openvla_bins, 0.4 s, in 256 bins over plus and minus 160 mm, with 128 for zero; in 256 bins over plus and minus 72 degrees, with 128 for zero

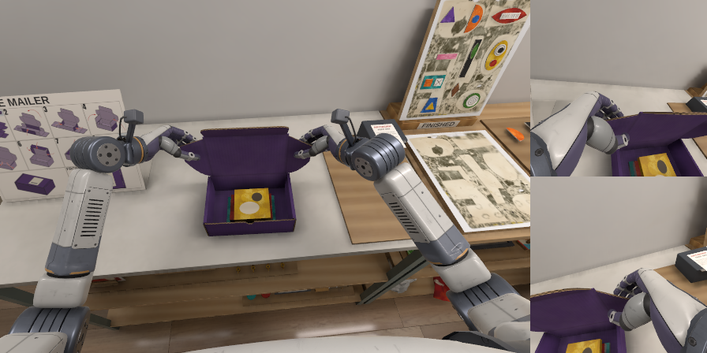R 93 -73 655, -73 25 64, 31 -72 62, 28, tips 15 25 124, 21 68 125, 4 69 125, -12 69 122, -28 71 109. L -182 -68 651, 75 31 58, 20 73 -65, 28, tips 15 -25 124, 21 -68 125, 4 -68 126, -13 -69 122, -28 -71 109. Base. Head -6 52. Camera 1502, 0 -62 -79

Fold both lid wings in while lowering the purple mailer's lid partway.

128 128 128 128 128 128 37 128 130 128 128 124 128 128 124 128 128 124 128 128 124 128 128 128 128 128 128 128 33 128 125 128 128 132 128 128 132 128 128 132 128 128 132 128 128 128 128 128 128
